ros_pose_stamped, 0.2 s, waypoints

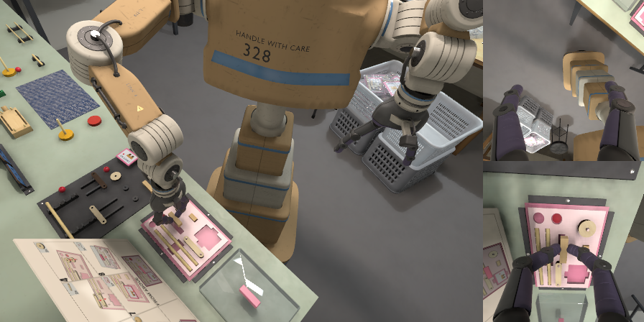R 426 -200 47, -1 0 -100, -83 55 1, 7, tips 0 -11 146, 0 12 147. L 299 233 290, 0 0 -100, 0 -100 0, 126, tips 0 75 146, 0 -74 147. Base. Camera 748 -13 757, -61 -5 -79, -18 98 8
right_pose: {position: {x: 0.4260, y: -0.2002, z: 0.0473}, orientation: {x: 0.473, y: -0.881, z: -0.002, w: 0.004}}
right_gripper: {position: 0.0069}
right_thumb: {thumb_x: 0.0000, thumb_y: -0.0115, thumb_z: 0.1456}
right_index: {index_x: 0.0000, index_y: 0.0121, index_z: 0.1466}
left_pose: {position: {x: 0.2992, y: 0.2333, z: 0.2899}, orientation: {x: -1.000, y: 0.001, z: 0.000, w: 0.001}}
left_gripper: {position: 0.1261}
left_thumb: {thumb_x: 0.0000, thumb_y: 0.0746, thumb_z: 0.1460}
left_index: {index_x: 0.0000, index_y: -0.0741, index_z: 0.1465}
base: {forward: 0.0000, left: 0.0000, turn_left: 0.000}

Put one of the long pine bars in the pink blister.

right_pose: {position: {x: 0.4336, y: -0.1958, z: 0.0339}, orientation: {x: 0.475, y: -0.880, z: 0.000, w: 0.000}}
right_gripper: {position: 0.0000}
right_thumb: {thumb_x: 0.0000, thumb_y: -0.0036, thumb_z: 0.1426}
right_index: {index_x: 0.0000, index_y: -0.0010, index_z: 0.1410}
left_pose: {position: {x: 0.2992, y: 0.2332, z: 0.2898}, orientation: {x: -1.000, y: 0.000, z: 0.000, w: 0.001}}
